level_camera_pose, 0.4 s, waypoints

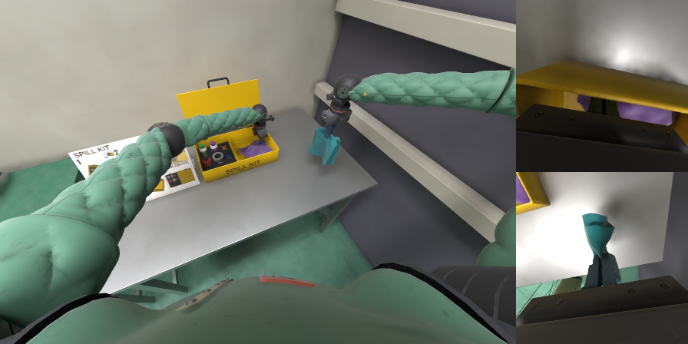R 311 507 599, 0 100 0, 92 0 38, 4. L 19 734 803, 7 100 3, 36 0 -93, 3. Base. Head -5 52. Camera 755, 0 79 61, 100 0 0
R578627400500600500592500538004 L505683451507600503536500407003 B500500500 E500500

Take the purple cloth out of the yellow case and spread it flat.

R578627400500600500593500537006 L505673451507600503537500407005
